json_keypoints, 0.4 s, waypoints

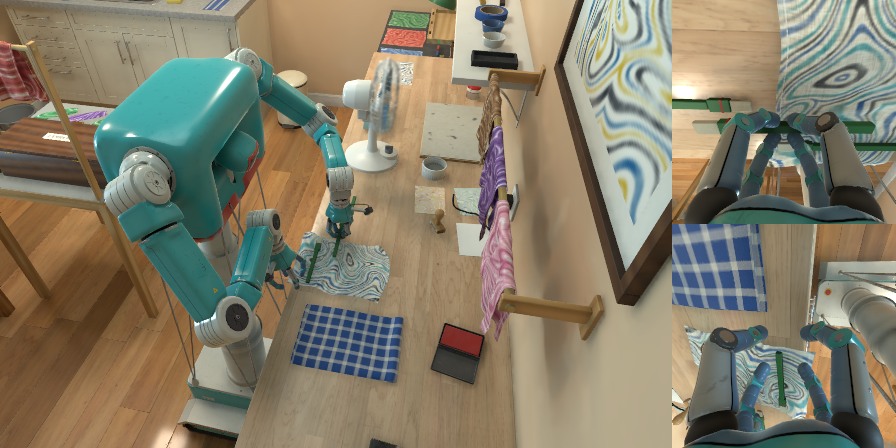R 265 -99 986, 26 1 -96, -69 71 -18, 49, tips 0 -31 123, 31 0 123, 0 31 123, -32 0 123. L 351 138 958, 0 0 -100, 74 -68 0, 15, tips 0 14 122, 15 0 122, 0 -14 122, -14 0 122. Base. Camera 582 -909 2011, -16 71 -69, 98 22 -1
{"right": {"points": [233.2, -99.9, 1101.5, 288.5, -123.1, 991.9, 240.9, -74.1, 979.5], "thumb": [0.0, -31.4, 123.4], "index": [31.4, 0.0, 123.0], "middle": [0.0, 31.4, 122.9], "ring": [-31.5, 0.0, 123.5]}, "left": {"points": [351.0, 138.2, 1077.9, 363.4, 126.3, 957.9, 337.7, 150.0, 958.0], "thumb": [0.0, 14.5, 122.5], "index": [14.6, 0.0, 122.3], "middle": [0.0, -13.9, 122.4], "ring": [-14.0, 0.0, 122.4]}, "base": [0.0, 0.0, 0.000]}

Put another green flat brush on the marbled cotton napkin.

{"right": {"points": [232.9, -100.1, 1100.9, 288.5, -123.0, 991.4, 240.5, -74.3, 978.9], "thumb": [0.0, -31.5, 123.4], "index": [31.5, 0.0, 122.9], "middle": [0.0, 31.5, 122.9], "ring": [-31.6, 0.0, 123.4]}, "left": {"points": [317.1, 72.8, 1075.7, 324.1, 65.8, 955.6, 309.1, 79.6, 955.7], "thumb": [0.0, 7.1, 118.9], "index": [3.3, 0.0, 116.8], "middle": [0.0, -2.3, 116.6], "ring": [-1.7, 0.0, 116.3]}, "base": [0.2, 0.0, 0.000]}
